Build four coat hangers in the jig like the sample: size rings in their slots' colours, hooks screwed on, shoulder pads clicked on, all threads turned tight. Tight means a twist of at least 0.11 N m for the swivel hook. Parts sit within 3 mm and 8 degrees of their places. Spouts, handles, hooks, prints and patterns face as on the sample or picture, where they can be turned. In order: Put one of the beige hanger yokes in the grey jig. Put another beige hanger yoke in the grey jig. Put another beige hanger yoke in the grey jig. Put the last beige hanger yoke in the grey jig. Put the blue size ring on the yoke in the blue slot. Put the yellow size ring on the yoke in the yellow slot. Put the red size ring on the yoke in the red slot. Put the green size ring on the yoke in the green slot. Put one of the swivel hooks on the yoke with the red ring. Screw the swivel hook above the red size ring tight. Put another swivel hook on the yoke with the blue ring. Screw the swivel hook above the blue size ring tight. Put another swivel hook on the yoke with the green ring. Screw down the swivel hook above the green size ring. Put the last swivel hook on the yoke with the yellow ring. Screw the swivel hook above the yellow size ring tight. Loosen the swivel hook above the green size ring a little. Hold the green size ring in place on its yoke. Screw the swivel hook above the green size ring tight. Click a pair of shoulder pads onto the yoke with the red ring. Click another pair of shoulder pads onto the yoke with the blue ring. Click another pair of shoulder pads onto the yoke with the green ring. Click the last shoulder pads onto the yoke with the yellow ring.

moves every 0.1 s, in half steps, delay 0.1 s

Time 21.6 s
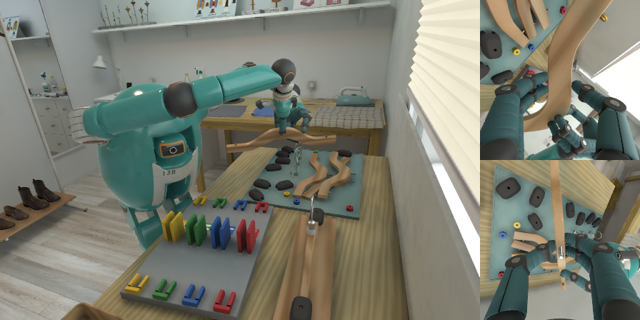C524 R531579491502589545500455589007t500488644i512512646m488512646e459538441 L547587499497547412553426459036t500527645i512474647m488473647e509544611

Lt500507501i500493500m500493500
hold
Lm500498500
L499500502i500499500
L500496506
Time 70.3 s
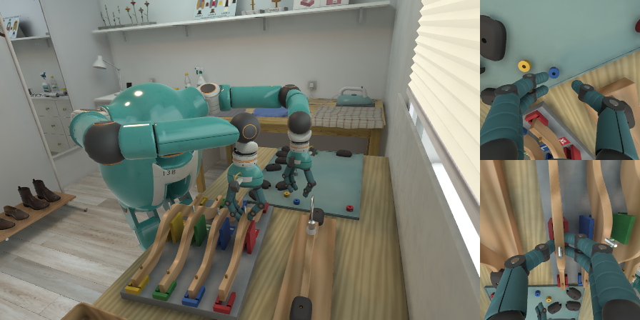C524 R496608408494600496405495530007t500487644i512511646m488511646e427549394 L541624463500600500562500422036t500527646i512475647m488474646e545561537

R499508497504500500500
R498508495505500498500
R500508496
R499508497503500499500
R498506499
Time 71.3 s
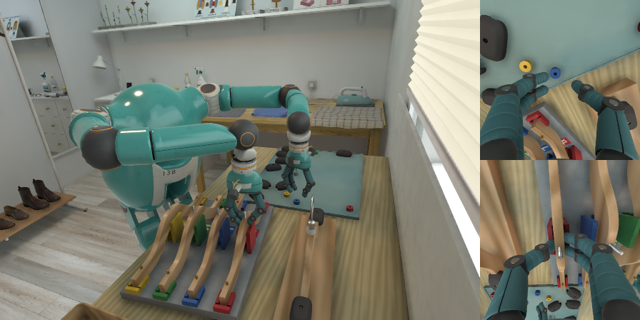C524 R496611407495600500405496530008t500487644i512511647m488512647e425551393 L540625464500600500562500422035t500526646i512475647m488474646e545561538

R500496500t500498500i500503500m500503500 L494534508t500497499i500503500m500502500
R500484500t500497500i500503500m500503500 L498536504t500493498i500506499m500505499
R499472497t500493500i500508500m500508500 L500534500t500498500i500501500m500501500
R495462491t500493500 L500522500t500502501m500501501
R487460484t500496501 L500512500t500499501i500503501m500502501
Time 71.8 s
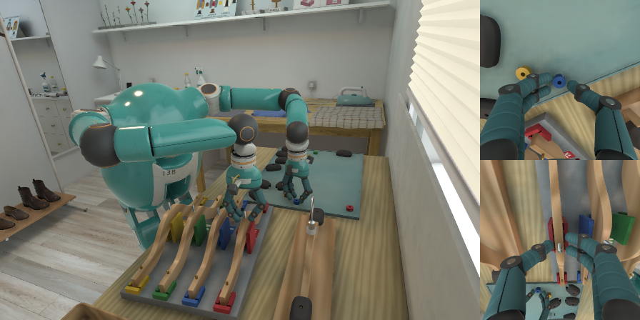C524 R495607407495600500405495529021t500480645i512518647m488518647e425550393 L539633465500600500562500422024t500520645i512480646m488478646e545565539

R474466470 L500506500t500496500m500504500
R464476455501500498500e456480480 Li500505500m500505500
R453484442 L500502500t500496500i500506500m500505500
R445490434 Lt500496501i500506500m500505500
R442494431501498498500 L500500500501500498500t500496501i500505500m500505500
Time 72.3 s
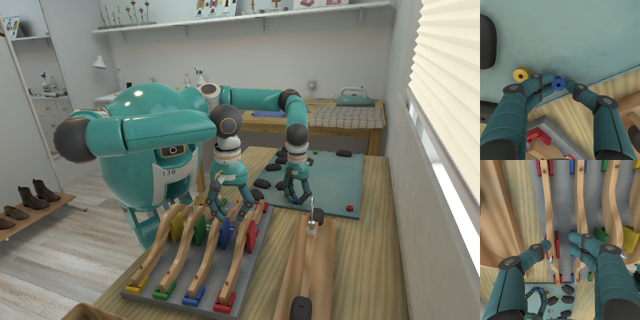C524 R486600395496600500405496530027t500478646i512521647m488522647e415544388 L539635465500600500562500422015t500516645i512485647m488483647e545566539

R443494429 Lt500501500i500501500m500505500
R443496429 Lt500497498i500504498m500502499
R443496429499500497500 Lt500491496i500507497m500505497
R443496429 Lt500487495i500509497m500507497
R443494429 Lt500490497i500507498m500506498
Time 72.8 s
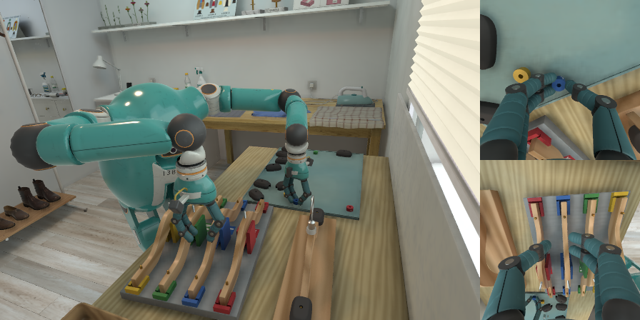C524 R470598376498600500404498529027t500478646i512521647m488522647e398544383 L539635465500600500562500422012t500515645i512487647m488486646e545566539

R443494429 Lt500491497i500508497
R444496432499498497500
R451496441
R460496451
R471496464
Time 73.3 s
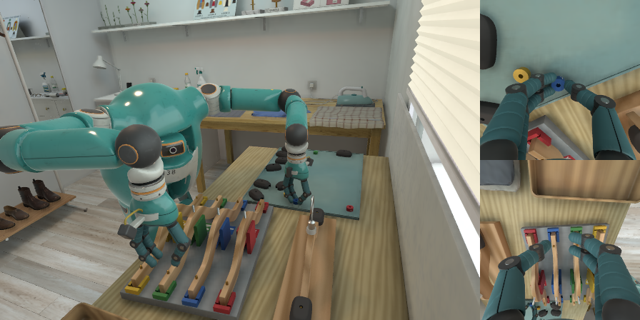C524 R455597358500600500404500528027t500478646i512521647m488522647e385545381 L539634465500600500562500422011t500514645i512487647m488485646e545566539

R483498478 Lt500491496m500507497
R493500491 Lt500490496m500508497
Li500509497
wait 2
L500494500
R500500500 L498486499
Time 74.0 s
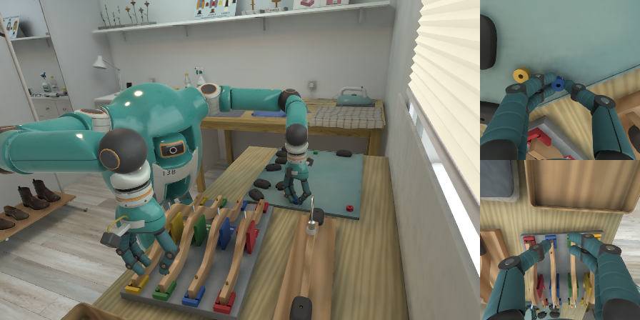C524 R452597354500600500404500528027t500478646i512521647m488522647e383545381 L539635465500600500562500422011t500514645i512487647m488486646e545566539

L492474493500502500500
L483464484500506500500
L466458471500510500500
L451456461500514500500
L437456448499518502500
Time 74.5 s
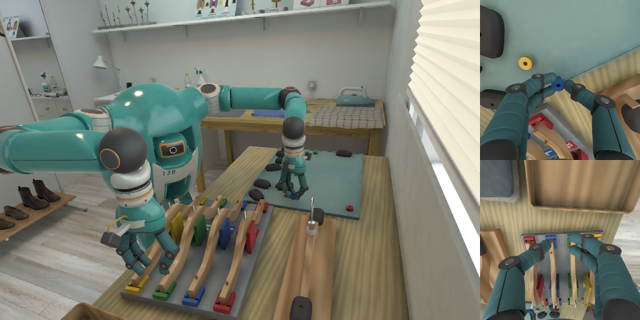C524 R452596354500600500404500528027t500478646i512521647m488522647e383545381 L535627462501600500559500419011t500514645i512487647m488486646e545563536

L429458441499520502500
L425460439500520500500
L425462439500520500500e475480423
L425462439500520500500
L427462440500522500500
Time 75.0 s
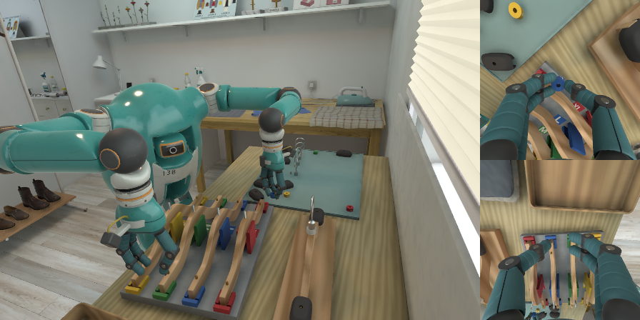C524 R452596354500600500404500528027t500478646i512521647m488522647e383544381 L516615446500600500543500410011t500514645i512487647m488486646e541559517

L427462440499522502500
L426460439499520502500
L427462440500520500500
L428462438500522500500
L426464439500522500500
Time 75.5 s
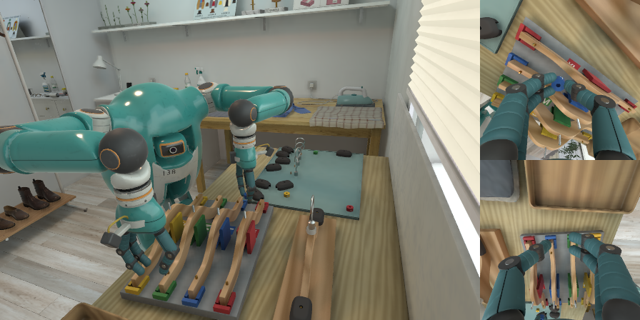C524 R452597354500600500404500528027t500478646i512521647m488522647e383544381 L496605430500600500524500403011t500514645i512487647m488486646e529554496

L427470440498520499500
L437478448498518499500
L448486457499516502500
L463494470499510502500
L477500482498506499500
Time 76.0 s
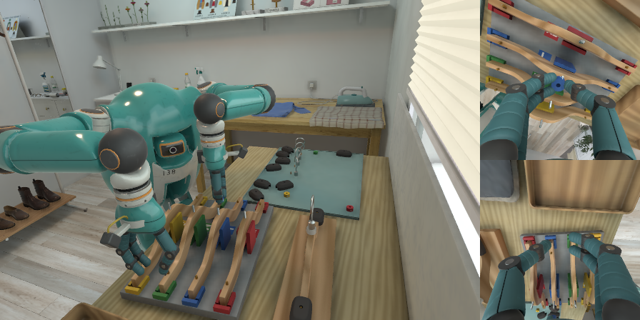C524 R452597354500600500404500528027t500478646i512521647m488522647e383544381 L478597415499600500505500400011t500514645i512487647m488486646e512549480

L489500491
L497500497
hold
hold
hold
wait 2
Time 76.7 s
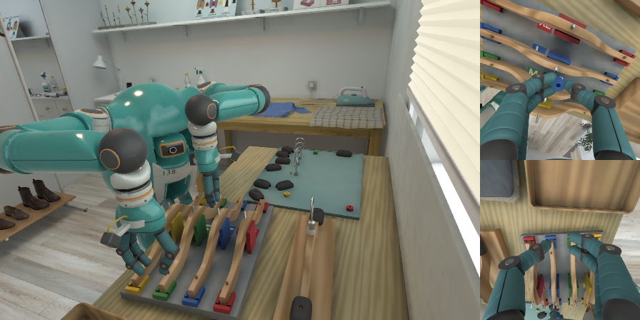C524 R452597354500600500404500528027t500478646i512521647m488522647e383544381 L475597412500600499503499400011t500514645i512487647m488486646e509549478

L502502501
L504504502502498501500
L506506502502496501500
L507506503502494501500
L507508503502494501500
L507508503502494501500
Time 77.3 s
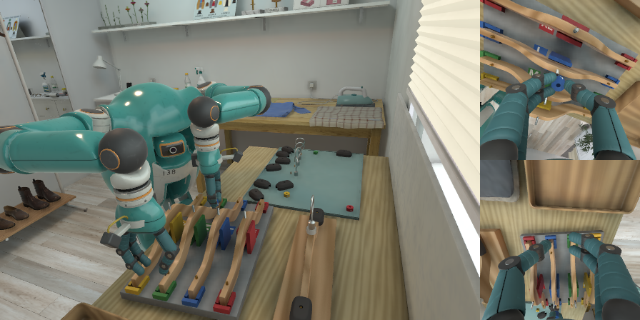C524 R452597354500600500404500528027t500478646i512521647m488522647e383544381 L476599413499600501506501400011t500514645i512487647m488486646e510550478

L507508503502494501500
L507508503502494501500
L506508502503496499500
L504510502
L500510500
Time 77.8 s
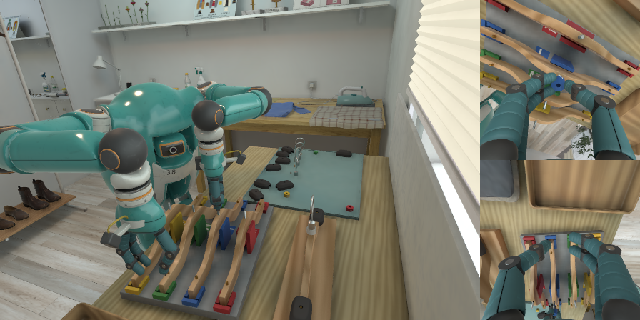C524 R452597354500600500404500528027t500478646i512521647m488522647e383544381 L478601413499600503510503401011t500514645i512487647m488486646e511551479

L500510500
L500510500
L500512500
L500510500
L500510500
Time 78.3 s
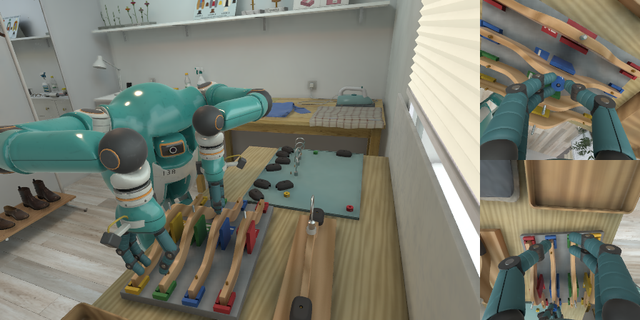C524 R452597354500600500404500528027t500478646i512521647m488522647e383544381 L478604414499600503510503401011t500514645i512487647m488486646e511553479

L500510500
L500512500
L500512500
L500510500
L500506500
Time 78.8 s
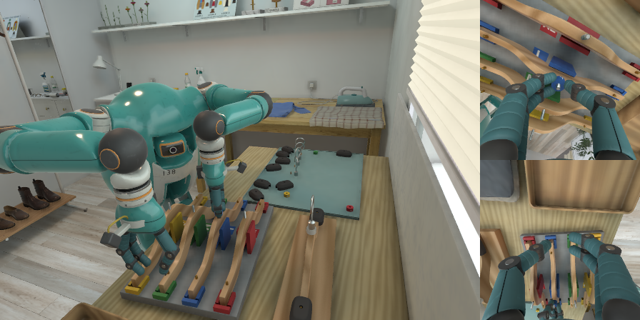C524 R452597354500600500404500528027t500478646i512521647m488522647e383544381 L478607413499600503510503401011t500514645i512487647m488486646e511554479

Lt500490496i500510496
Lt500488495i500511495m500509497
hold
hold
L500500500
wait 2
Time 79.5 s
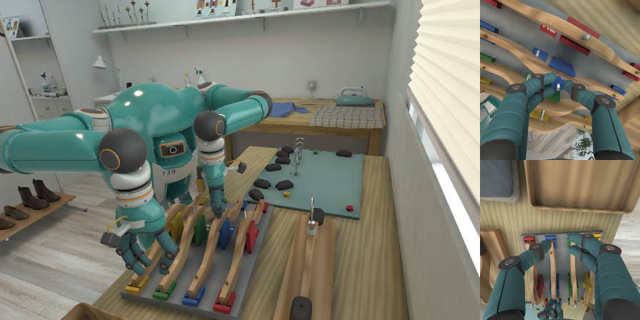C524 R452597354500600500404500528027t500478646i512521647m488522647e383545381 L478607413499600503510503401010t500514645i512487646m488486646e511554479

hold
Lt500493497i500507498m500506498
Lt500499500i500501500m500501500
Lt500501500i500499500m500499500
Lt500502500i500498500m500497500
Lt500503500i500497500m500496500
Lt500506500i500493500m500494500
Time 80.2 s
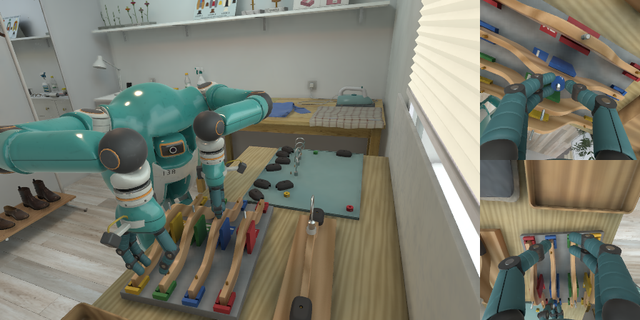C524 R452597354500600500404500528027t500478646i512521647m488522647e383544381 L478607413499600503510503401015t500516645i512485647m488483647e511554479

Lt500509500i500492499m500493500
Lt500509500i500495500m500496500
Lt500504500
hold
Lt500499500
hold
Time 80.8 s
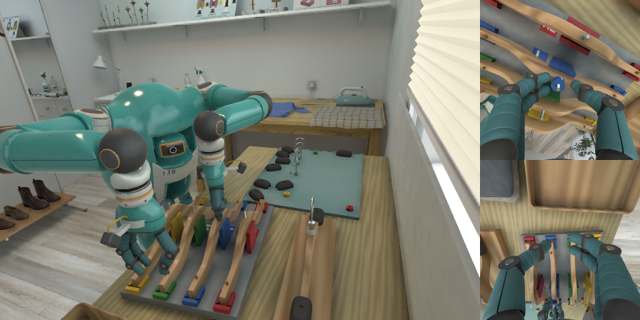C524 R452597354500600500404500528027t500478646i512521647m488522647e383544381 L478607413499600503510503401031t500525645i512478647m488477647e511554479

Lt500499500
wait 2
L500496500
L500492500
L500482500
L503474503t500503501i500497500m500497500
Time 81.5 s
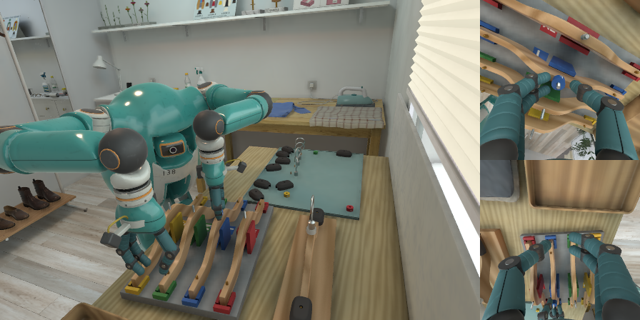C524 R452597354500600500404500528027t500478646i512521647m488522647e383544381 L478606413499600503510503401030t500524645i512478647m488477647e511554479

L510472513499506502500
L519474523499514502500t500502500m500498500
L533486540500524500500
L545502553500530500500
L553516565500536500500
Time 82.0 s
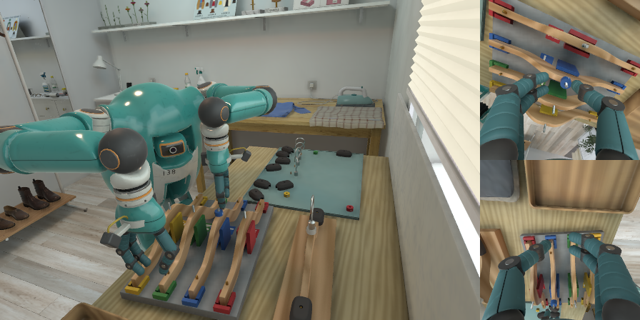C524 R452597354500600500404500528027t500478646i512521647m488522647e383544381 L482600419499600502500502400035t500526646i512475647m488475647e517551483

L559524572500542500500
L562528575500544500500
L563530573500542500500
L561532573500542500500
L559532572500542500500
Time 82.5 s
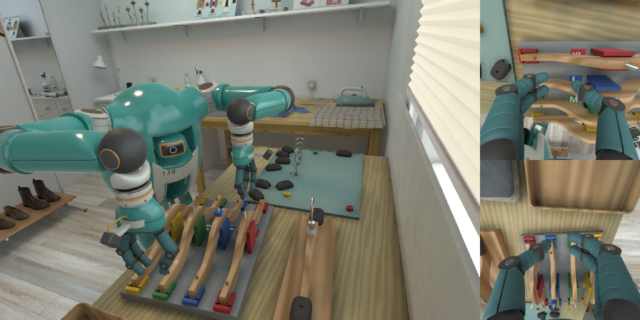C524 R452597354500600500404500528027t500478646i512521647m488522647e383544381 L498606438500600501463501407035t500526645i512475647m488475647e534556503

L559532572500542500500
L562532571500542500500
L561532573500542500500
L562532575501542498500
L561532573500542500500
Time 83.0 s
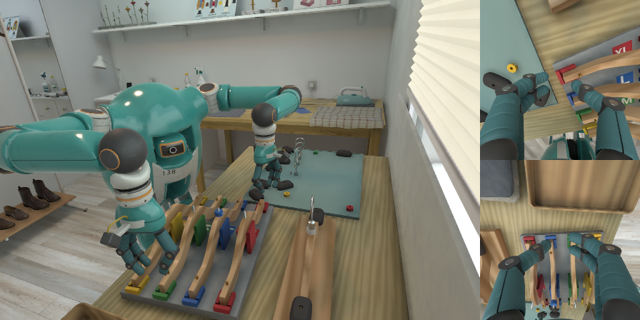C524 R452597354500600500404500528027t500478646i512521647m488522647e383544381 L515615458500600500429500429035t500526645i512475647m488475647e544560527

L560530570502542501500
L552526562502536501500
L542522552500530500500
L529514536500522500500
L518508520500512500500
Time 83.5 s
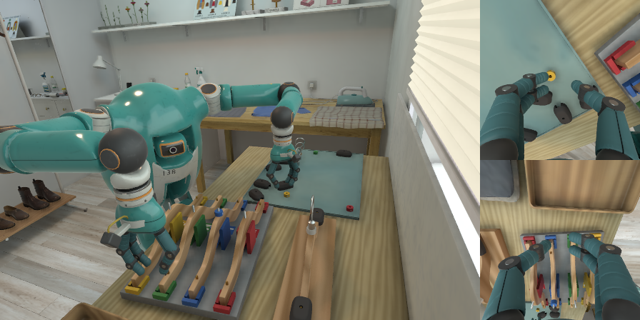C524 R452597354500600500404500528027t500478646i512521647m488522647e383544381 L530623476500600500409500459035t500526645i512475647m488475647e546560549

L509504510
hold
hold
hold
hold
L501500498500502500500
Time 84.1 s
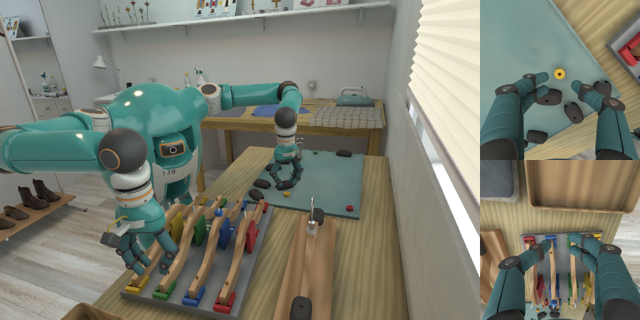C524 R452597354500600500404500528027t500478646i512521647m488522647e383544381 L532624479500600500407500463035t500526645i512475647m488475647e545560552

hold
hold
hold
L498508499t500498499i500502499m500502499
L498516499t500494499i500505499m500505499
L500528500t500499500i500502500m500502500
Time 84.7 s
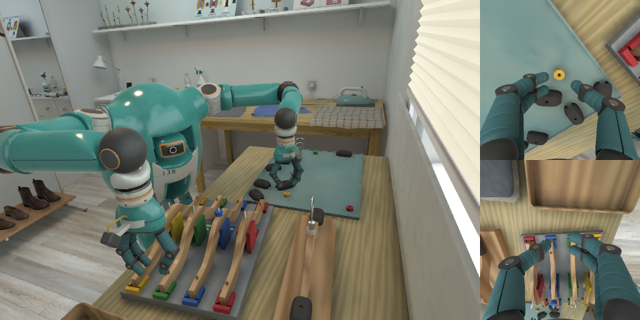C524 R452597354500600500404500528027t500478646i512521647m488522647e383544381 L532625479499600500407500464033t500525645i512476647m488476646e545560552

L500536500t500495499i500505499m500504499
L500536500501498498500t500499500i500501500m500501500
L500530500t500494499i500505499m500504499
L500518500t500502501i500499501m500499501
L500508500t500499501i500502501m500502501
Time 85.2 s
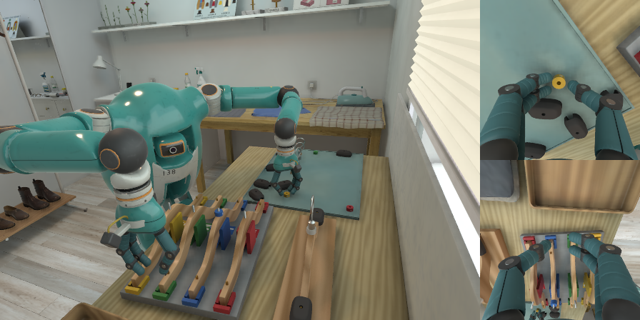C524 R452597354500600500404500528027t500478646i512521647m488522647e383544381 L532633479500600501407500464022t500520644i512481646m488480646e545564551

L500504500t500497501i500504501m500503501
L500506500i500505500m500505500
Lt500495500i500506500m500505500
Lt500495500i500506500m500505500
Lt500495500i500506500m500505500
